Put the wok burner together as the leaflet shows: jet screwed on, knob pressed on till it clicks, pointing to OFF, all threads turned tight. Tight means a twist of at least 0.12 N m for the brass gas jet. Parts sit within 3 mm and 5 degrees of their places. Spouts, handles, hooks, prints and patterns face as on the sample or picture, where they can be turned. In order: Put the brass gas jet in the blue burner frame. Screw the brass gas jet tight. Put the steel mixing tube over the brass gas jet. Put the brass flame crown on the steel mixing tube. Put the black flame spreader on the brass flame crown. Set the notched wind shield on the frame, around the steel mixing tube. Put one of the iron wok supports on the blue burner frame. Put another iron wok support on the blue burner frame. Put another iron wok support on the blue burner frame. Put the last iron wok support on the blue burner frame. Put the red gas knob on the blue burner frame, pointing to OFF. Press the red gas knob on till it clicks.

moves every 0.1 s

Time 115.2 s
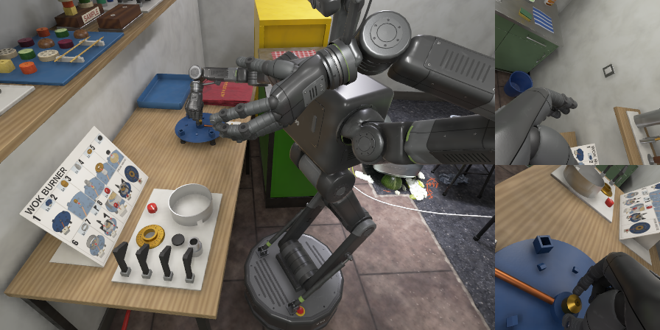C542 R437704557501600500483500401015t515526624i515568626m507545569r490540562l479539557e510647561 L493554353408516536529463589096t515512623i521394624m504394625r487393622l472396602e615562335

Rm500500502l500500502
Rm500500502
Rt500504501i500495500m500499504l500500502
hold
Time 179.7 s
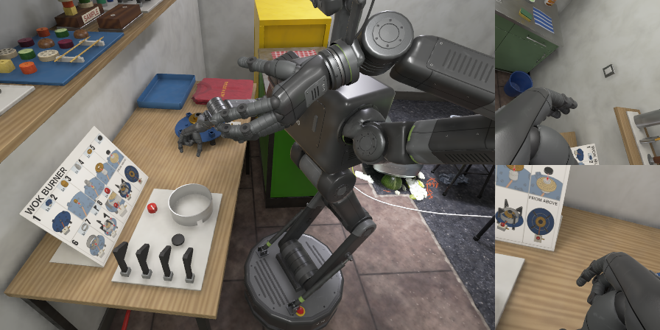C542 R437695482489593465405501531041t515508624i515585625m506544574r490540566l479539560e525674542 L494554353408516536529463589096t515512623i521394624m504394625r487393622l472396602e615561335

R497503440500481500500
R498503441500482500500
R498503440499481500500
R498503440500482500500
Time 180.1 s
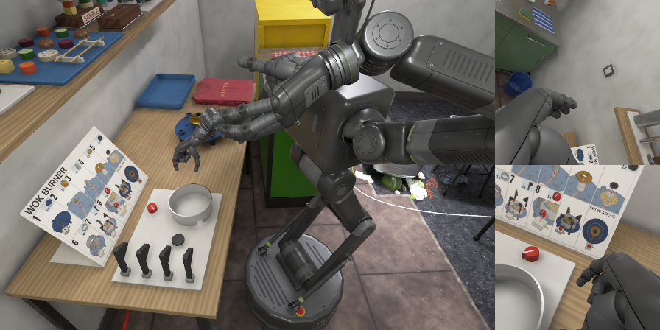C542 R437696459498593463400501506041t515508624i515585625m506544574r490540566l479539560e513678533 L494554353408516536529463589096t515512623i521394624m504394625r487393622l472396602e615561335

R497503439500482500500
R497503439500482500500
R497503440499481500500
R497503440499482500500
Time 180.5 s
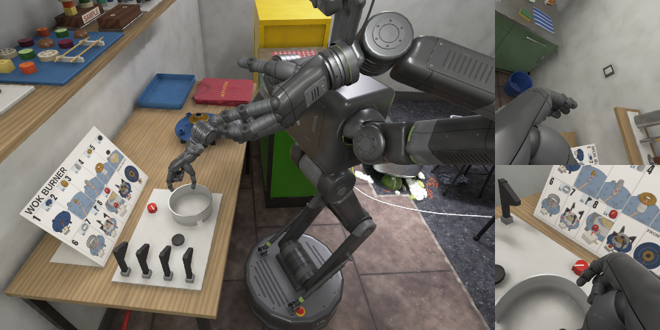C542 R437697435507593464402500481041t515508624i515585625m506544574r490540566l479539560e501680520 L494554353408516536529463589096t515512623i521394624m504394625r487393622l472396602e615561335

R498503440500482500500
R498503441500482500500
R498504442500481500500
R498505447500481500500
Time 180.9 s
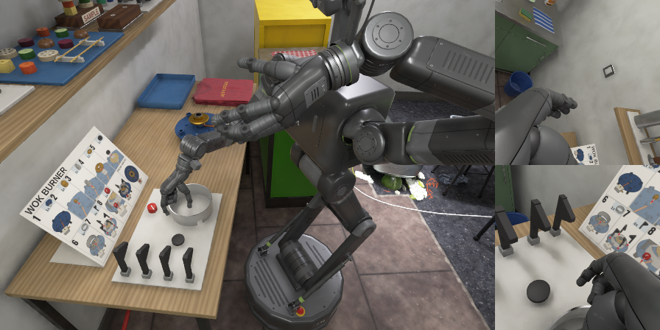C542 R437699411516593468410501457041t515508624i515585625m506544574r490540566l479539560e491680504 L494554353408516536529463589096t515512623i521394624m504394625r487393622l472396602e615561335

R498507454500481500500
R498512461499484500500
R498518469499488500500
R499522482499492501500
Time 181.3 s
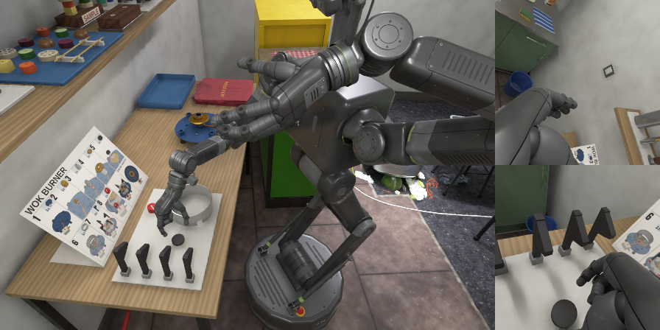C542 R437705397522593472420501440041t515508624i515585625m506544574r490540566l479539560e485677492 L493554352408516536529463588096t515512623i521394624m504394625r487393622l472396602e615561335

R499521493500493501500
R500514501
R500506502
hold
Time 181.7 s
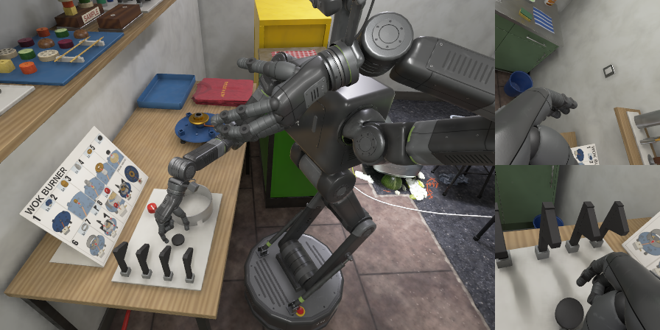C542 R437710396523594473423500436041t515508624i515585625m506544574r490540566l479539560e485677491 L494554353408516536529463588096t515512623i521394624m504394625r487393622l472396602e615561335

hold
R499499501
R499504501t500505500i500496500
R498512502t500509500i500491500m500500499r500500499l500500499
R499518502t500502500i500498500m500500501l499500500
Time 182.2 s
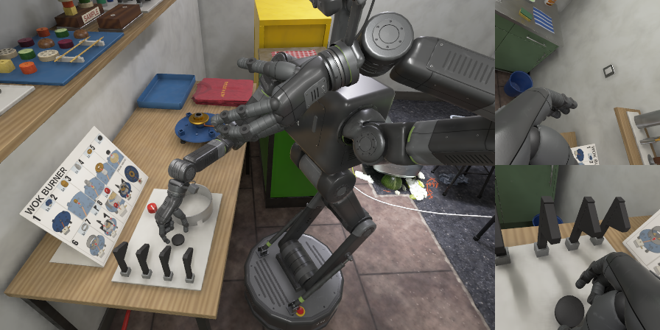C542 R437713396523594473423500436033t515514624i515579625m506544574r490540566l479539559e485677491 L494554352408516536529463588096t515512623i521394624m504394625r487393622l472396602e615561335

R499518502499500500500t500506500i501494500m500499500l500500499
R500513501t500499500i500502500m500500501l500500501
R500507501r500500501
hold
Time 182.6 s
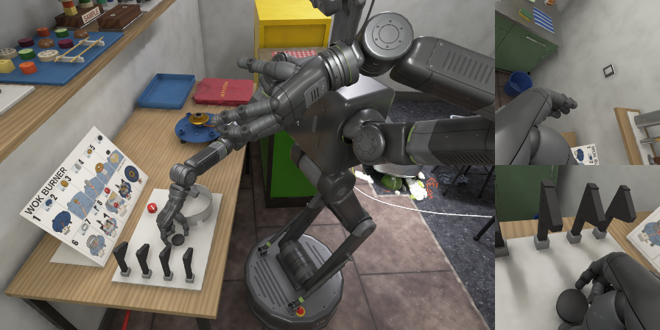C542 R437717396523593473423500436033t515514624i515580625m506544575r490540566l478539560e487678491 L494554352408516536529463588096t515512623i521394624m504394625r487393622l472396602e615562335

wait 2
Rt500503500i500497500
Rt500505500i500495500
Ri500495500
Rt500504500i500495500
Rt500504500i500495500
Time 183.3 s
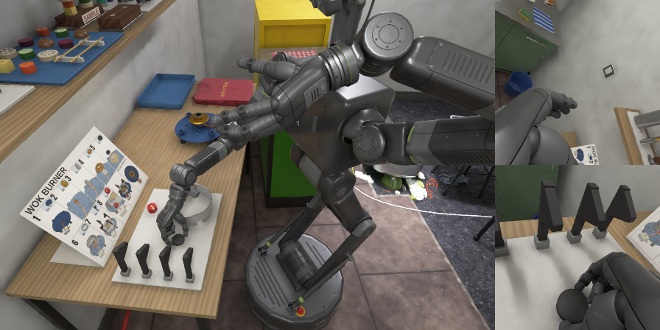C542 R437717396523593473423500436027t515518624i515575626m506544575r490540566l478539560e487678491 L494554352408516536529463588096t515512623i521394624m504394625r487393622l472396602e615561335

Ri500495500
Rt500505499i501494499m500500499r500500499l501500499
Rt501516497i502484496m500500497r500500497l501500497
Rt502526493i503474492
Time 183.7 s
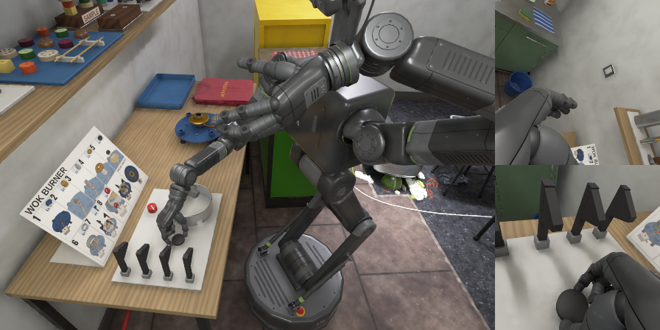C542 R437717396523593473423500436024t516519624i516573625m506544573r490540565l479539558e487678491 L494554352408516536529463588096t515512623i521394624m504394625r487393622l472396602e615562335

Rt502528492i503473492m500500497r500500497l501500497
R499498501t502529492i503473492m500500497r500500497l501500497
R499491501500501500500m500500497r500500497
R499482501500502500500i504472491m500500497r500500497l500500498e495496503
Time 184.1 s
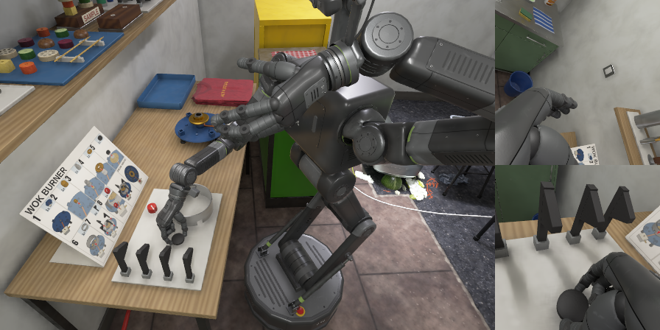C542 R437716396523593472423500437023t516520624i514572625m506544569r490540561l479539555e487678491 L493554352408516536529463588096t515512623i521394624m504394625r487393622l472396602e615562335

R500471501500505500500m500500497r500501497l500500498
R500466505500507500500
R501465518500511500500m500500497r500501498l500501498
R501468534500513500500
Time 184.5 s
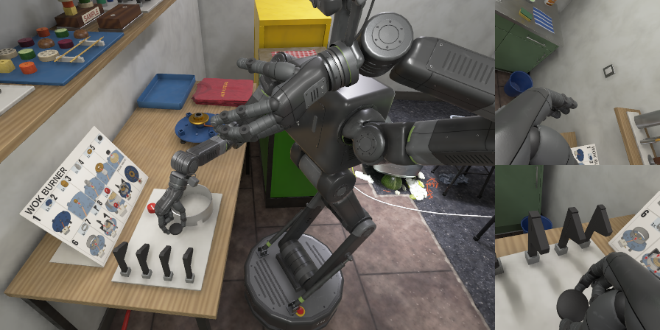C542 R437705398520593471417500444023t516520624i514572625m506544566r490540558l479540553e486677493 L493554352408516536529463588096t515512623i521394624m504394625r487393622l472396602e615561335

R501476549500516499500t501529492m500500497r500501498
R501483557500517499500
R501489562500517500500m500501498r500501499l500501499
R502492561500516500500
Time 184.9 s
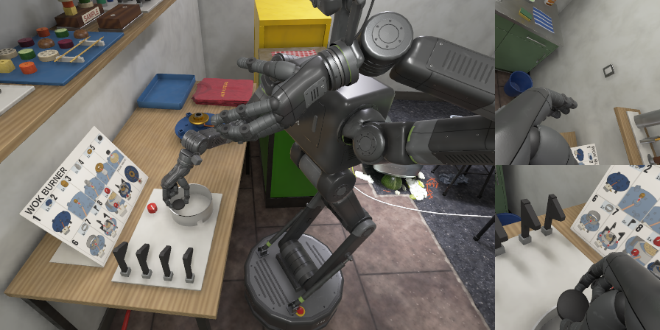C542 R437697422512593466406499466023t515520624i514572625m506544563r490541557l478541552e492679508 L493554353408516537529463588096t515512623i521394624m504394625r487393622l472396602e615561335

R501493562500515500500
R501494562501515499500r499501499l500501499
R501493562501515499500
R502493561500515499500
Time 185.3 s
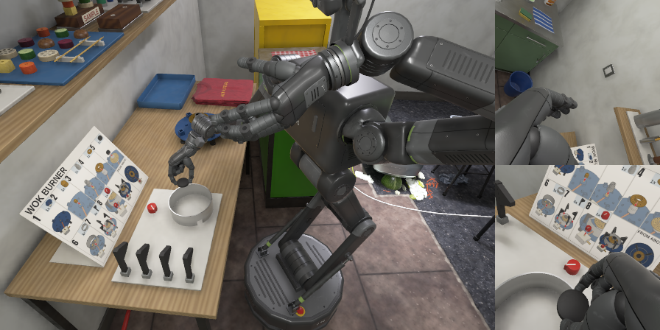C542 R437694446505593465401500486024t515520624i514572625m506545563r490542556l478542551e501678525 L494554353408516537529463588096t515512623i521394624m504394625r487393622l472396602e615561335

R501494562500515500500
R501494561501515500500
R501494560501515500500
R501493561500515500500
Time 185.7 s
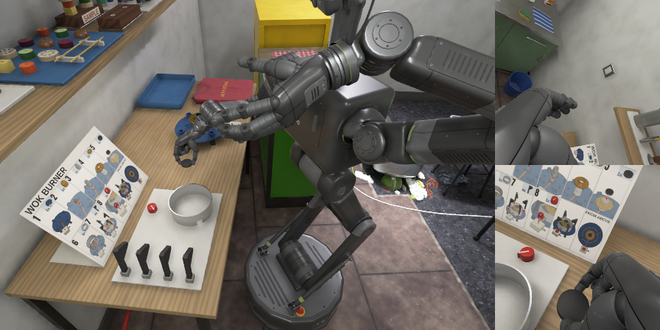C542 R437692470497593464400500507024t515520624i514572625m506545563r490542556l478542551e512673540 L494554353408516537529463588096t515512623i521394624m504394625r487393622l472396602e615561335

R501493561500515500500
R501493561501515500500
R501494560501516499500
R500494560501516499500e530488515
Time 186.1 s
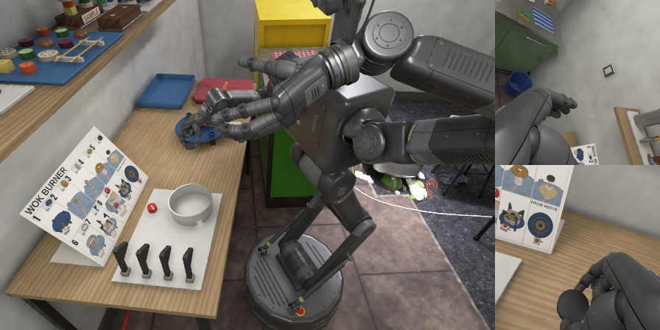C542 R437689494490593466404500528024t515520624i514572625m506545563r490542556l478542551e525667549 L494554353408516537529463588096t515512623i521394624m504394625r487393622l472396602e615561335

R500493560500515500500e529489511
R500493560500515500500e527491508
R501494559500515500500e525494504
R501494559501516499500e521494503
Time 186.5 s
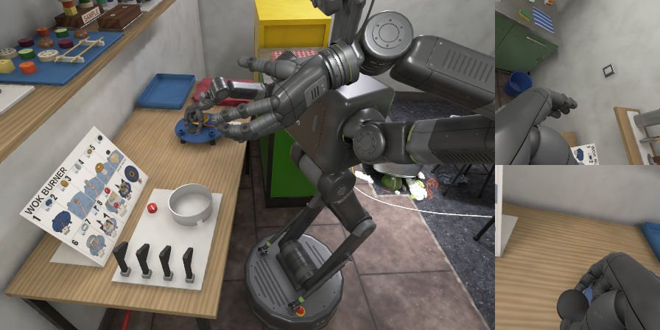C542 R437687518483593468412500547024t515520624i514572625m506545563r490542556l478542551e536663553 L494554353408516536529463589096t515512623i521394624m504394625r487393622l472396602e615561335

R501493559501515500500e517495502
R501493559501515500500e514496501
R501494559501517500500e511498501
R501493557501517500500e506498500
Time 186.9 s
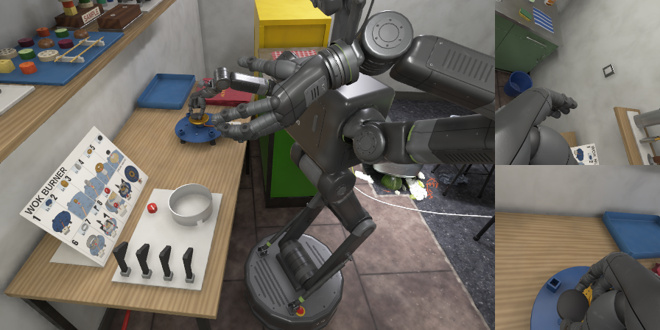C542 R437684542477593473424500565024t515520624i514572625m506545563r490542556l478542551e542662553 L494554353408516536529463589096t515512623i521394624m504394625r487393622l472396602e615561335

R501496550500515500500e504498501
R500498541500511500500
R500506526501508500500
R499512513501506500500
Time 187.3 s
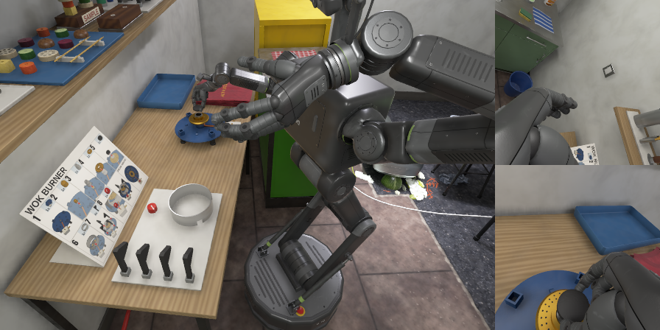C542 R438685557473593477434500575024t515520624i514572625m506545563r490542556l478542551e543661554 L494554353408516536529463589096t515512623i521394624m504394625r487393622l472396602e615561335

R500511503
R499504500
hold
hold
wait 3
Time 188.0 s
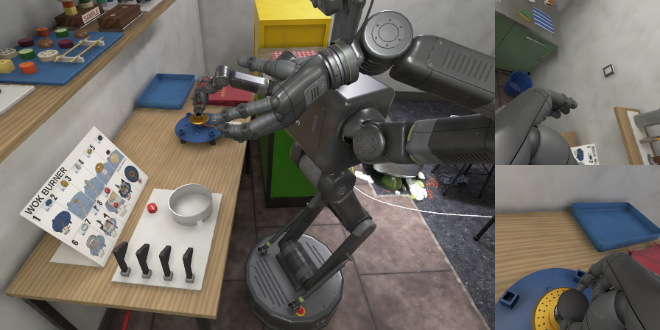C542 R438687558473593477435500576024t515520624i514572625m506545563r490542556l478542551e543663552 L494554353408516536529463589096t515512623i521394624m504394625r487393622l472396602e615561335

R499498497
Rt501529492r500501500
hold
hold
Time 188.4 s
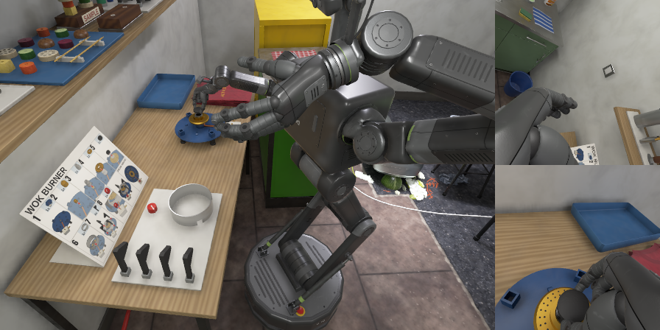C542 R437687557473593477435500576023t514520624i514572625m506545563r490543556l478542550e543663552 L494554353408516536529463589096t515512623i521394624m504394625r487393622l472396602e615561335

R499500499500501500500
R500502499499501500500
R500504498
R500504498
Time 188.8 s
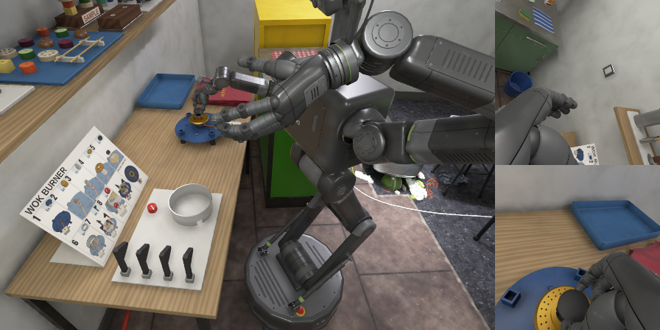C542 R438689557472593476436500577023t514520624i514572625m506545563r490543556l478542550e543663552 L494554353408516536529463589096t515512623i521394624m504394625r487393622l472396602e615561335

R500504499
R500504500
R499504499
R499504499
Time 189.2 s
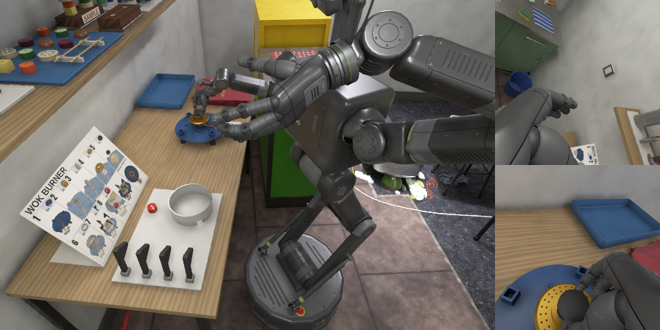C542 R438691557472593476436500577023t514520624i514572625m506545563r490543556l478542550e544664551 L494554353408516536529463589096t515512623i521394624m504394625r487393622l472396602e615561335

R499504499
R500504499
R499504499
R499504499
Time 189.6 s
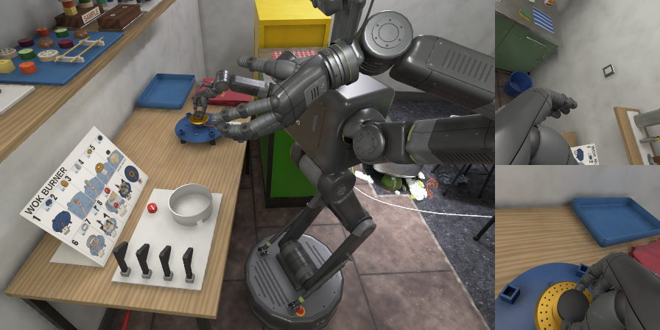C542 R437693557472593476436500577023t514520624i514572625m506545563r490543556l478542550e544665550 L494554353408516536529463589096t515512623i521394624m504394625r487393622l472396602e615561335

R500503499
R500503499
R499499499
hold
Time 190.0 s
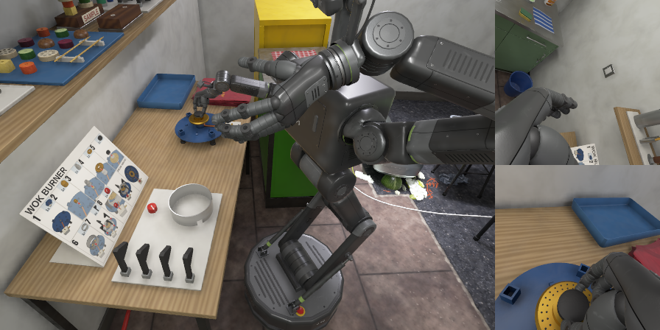C542 R438693557472593476436500577023t514520624i514573625m506545563r490543556l478542550e544665550 L494554353408516536529463589096t515512623i521394624m504394625r487393622l472396602e615561335

hold
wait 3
R500499499t501516497i503484497
Rt500502500i500498500
Rt500499500i500501500
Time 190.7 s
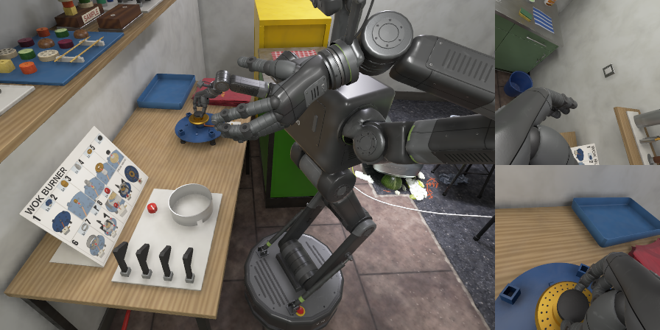C542 R437692557472593476436500577024t514520624i514573625m506545563r490543556l478542550e544665550 L494554353408516536529463589096t515512623i521394624m504394625r487393622l472396602e615561335

R500497499t500499500i499501500
R500489499t500499500i500502500
R499480499t500498500i500502500
R499476499t501493500i501507500m500499504r500499502l500499501
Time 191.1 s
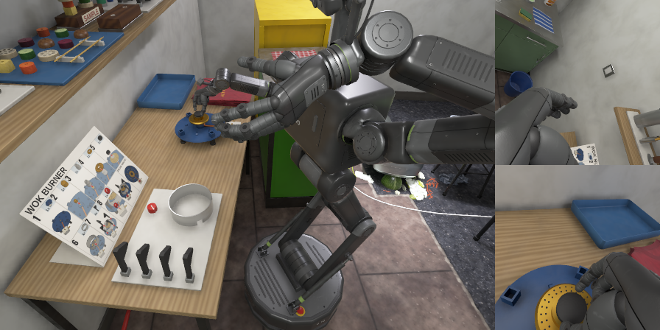C542 R438689557472593476436500577028t514517624i514576625m506545563r490543556l478542550e543664551 L494554353408516536529463589096t515512623i521394624m504394625r487393622l472396602e615561335

R499478500t501489500i501511500m500498507r500500504l501498505
R499486499m500499508r500499504l500498504
Rm500500506r500497504l501499506
Rm500501504r500498504
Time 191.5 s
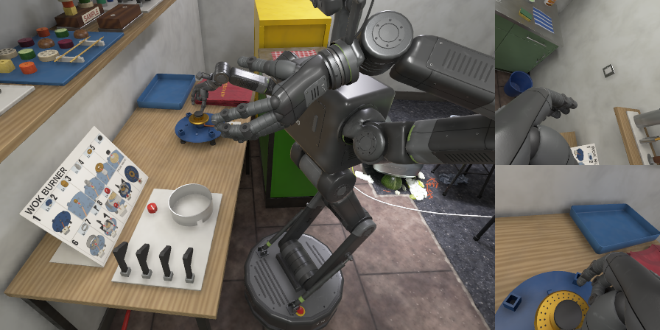C542 R438683557472593477436500577043t515507624i515586625m506543571r490541561l478540555e542662553 L494554353408516536529463589096t515512623i521394624m504394625r487393622l472396602e615561335

Rm500500503r500498504l501499504
Rr500500502l500500502
Ri500501500m500500502
Rt500496501i502506501m499501512
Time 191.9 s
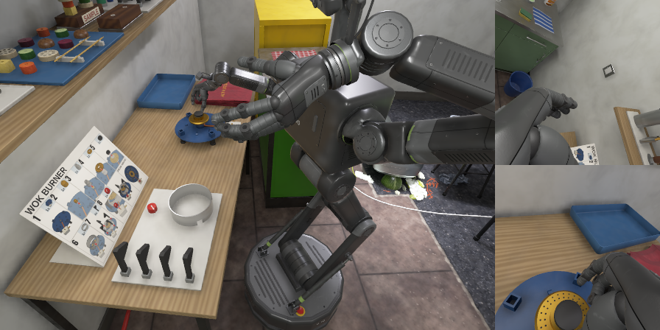C542 R438683557472593476436500577044t515506624i515587625m506543575r490540564l478539559e542662553 L494554353408516536529463589096t515512623i521394624m504394625r487393622l472396602e615561335

Rt500489500i505512500m498510532r500500501
Rt500485499i506513500m499538547
Rt500486498i507512499m501559537r500500502
Ri504507498m502546517
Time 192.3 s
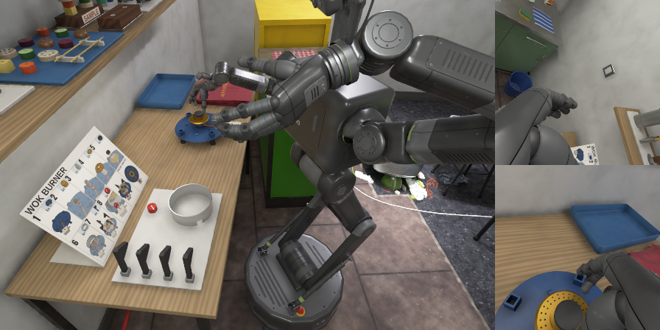C542 R438683557472593476436500577092t515489623i522604625m505589626r490540566l478540559e542662553 L494554353408516536529463589096t515512623i521394624m504394625r487393622l472396602e615561335

Rm502529502
hold
Ri501504499
R499496496t500505502i501497500m500492500
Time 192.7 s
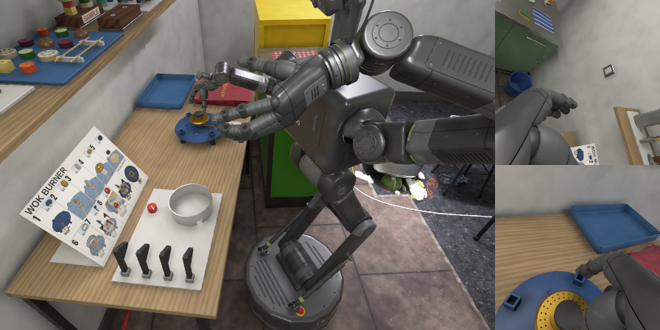C542 R438683557472593476436500577096t515488623i523603625m507606626r490540566l478540559e542662553 L494554353408516536529463589096t515512623i521394624m504394625r487393622l472396602e615561335

R498489492500499499500t500511502i501491500m500488500
R496488481502496497500t500511501i500490500m500489500
R495493468504494496500t500511500m500489499e487492509
R493500456505491494500i500493499m500488500
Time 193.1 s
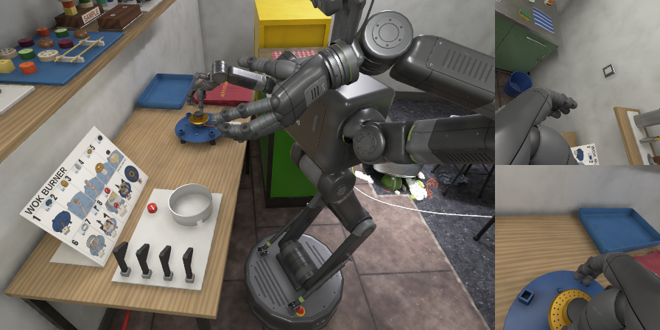C542 R437680548477595478432500573074t515502627i524591626m507590625r490540566l478540559e539661555 L494554353408516536529463589096t515512623i521394624m504394625r487393622l472396602e615561335

R492504447506489493500i500490500m500488500
R491505442507489493500t500503498i500489500m500488500
R491507440507489494500t500509500i500489500m500488500
R491507439507489494500t500512500i500489500m500488500
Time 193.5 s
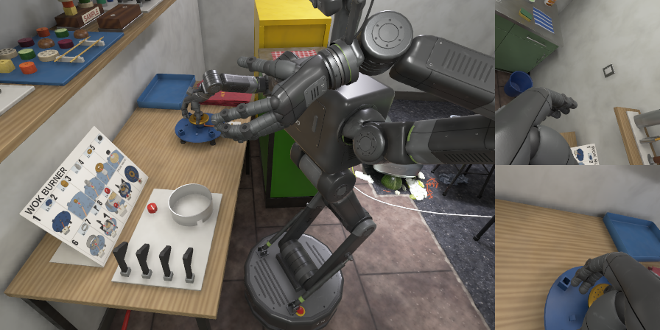C542 R434683526488598485422500562052t515509625i524577626m506575625r490540566l478540559e526658558 L494554353408516536529463589096t515512623i521394624m504394625r487393622l472396602e615562335

R491507440507490494500t500512500i500488500m500488500e451489501
R492507440507490495500t500511500i500487500
R492507441507490495500t500511500i500494500m500494500
R492508440507489495500t500511500i500495500
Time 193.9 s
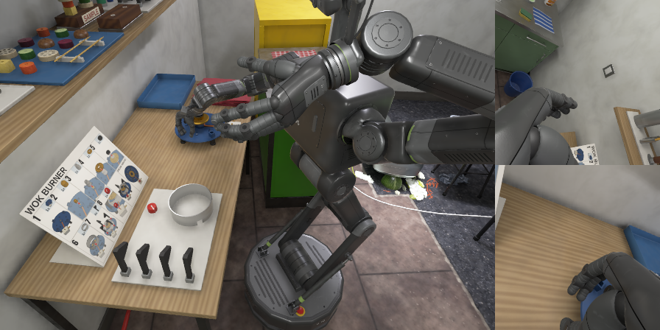C542 R432685506496600493415500553029t515521625i524565626m506565625r490540566l478540559e506655555 L494554353408516536529463589096t515512623i521394624m504394625r487393622l472396602e615561335

R492508440507489495500t500505500m500499500
R493508438507489495500t500506498i499494498m500495498r500500499
R492507438508490496500t500502500i500499500m500499500r500501500
R492507438508489497500t500503499i500498499m500499499r500501500
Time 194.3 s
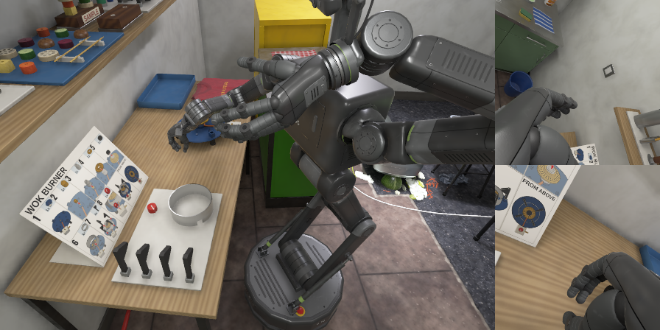C542 R429689483502600504409501541017t515529624i523561625m506561624r490540566l478540559e489663537 L494554353408516536529463589096t515512623i521394624m504394625r487393622l472396602e615561335

R492507439508489497500t501512497i500495498m499496498r500500498l501500499
R493508440508489497500t500501500i500501500m500501500r500499500l501499500
R493508440508490497500t500502500i500500501m500500501
R493508441508490498500t500508498i499497499m500496499r500500498l500500499
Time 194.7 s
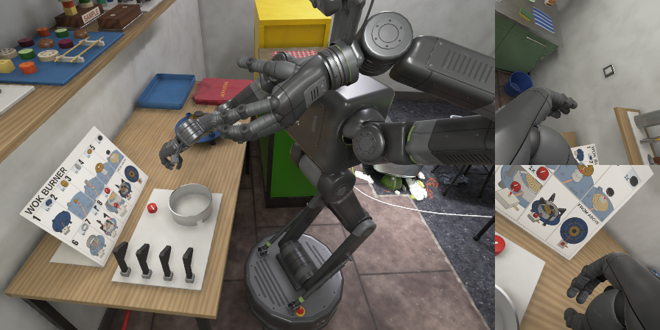C542 R427692457505598517403501526012t515534623i523560625m506561625r490540566l479539559e478667515 L493554353408516536529463589096t515512623i521394624m504394625r487393622l472396602e615561335

R493508441509489498500t500498501i500502500m500502501r500500501l500500501
R494508446509489498500m500503501l500500501
R495508453507491499500t499493502e488494458
R496510466505493500500
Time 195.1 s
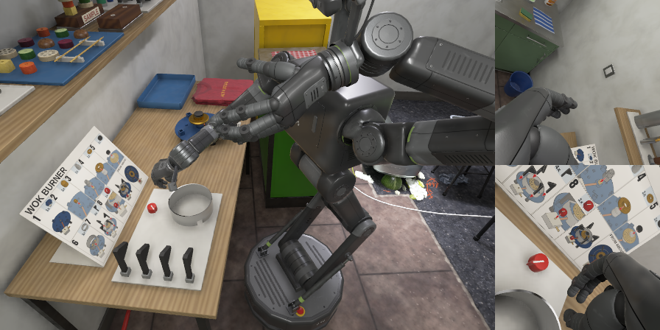C542 R424695437504596529401500513015t515532624i523562625m506562625r490540566l479539560e472667495 L493554352408516536529463588096t515512623i521394624m504394625r487393622l472396602e615561335

R497513480503495500500
R499513491
R500507498500499500500
hold
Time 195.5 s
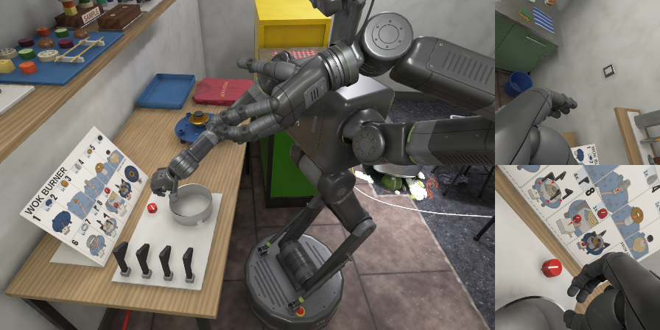C542 R424699433503595532400500509016t515531624i523562625m506562625r490540566l479539560e472666490 L493554352408516536529463588096t515512623i521394624m504394625r487393622l472396602e615562335

hold
hold
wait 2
R500500502
R500500503
